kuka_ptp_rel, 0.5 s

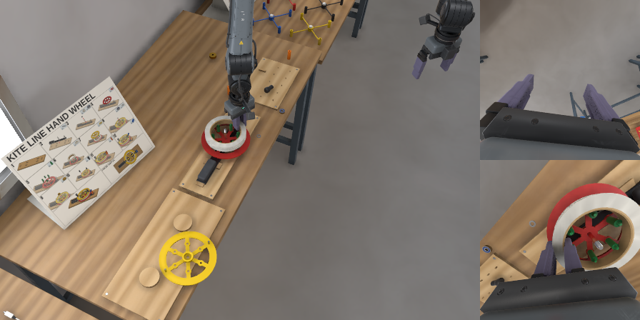R joints 21 57 -71 50 -36 1 -119, 274 -590 879, 0 0 -100, 26 -96 0, 19. L joints 16 -10 -31 84 0 -103 32, 462 -18 1117, 0 0 -100, 0 100 0, 94. Torso joints 742. Base. Camera 1260 -938 2097, -55 20 -81, 34 94 0

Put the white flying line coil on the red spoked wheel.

R: PTP_REL {A1 0.69, A2 -2.78, A3 -0.77, A4 -4.79, A5 0.44, A6 1.50, A7 -1.39}
R: GRIP(0.0)
